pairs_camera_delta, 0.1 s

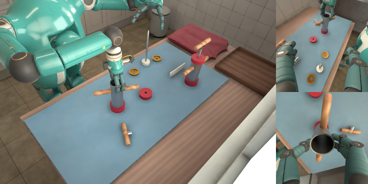R -94 -32 918, -2 70 72, 44 65 -62, 45, tips 0 -32 145, 12 31 146, -12 30 146. L 48 -341 1046, -28 95 -9, -95 -26 18, 126, tips 0 75 145, 12 -74 147, -12 -74 147. Base. Camera 1683, 4 -68 -73

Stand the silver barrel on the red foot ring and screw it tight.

R: position x=+1 y=+5 z=+5 rotation rx=-1.6 ry=+20.1 rz=+21.5 grip=-15 thumb thumb_x=+0 thumb_y=+35 thumb_z=-14 index index_x=+0 index_y=-28 index_z=-9 middle middle_x=+0 middle_y=-28 middle_z=-9 | L: position x=+1 y=+0 z=+0 | base forward=+0 left=+0 turn_left=+0.0
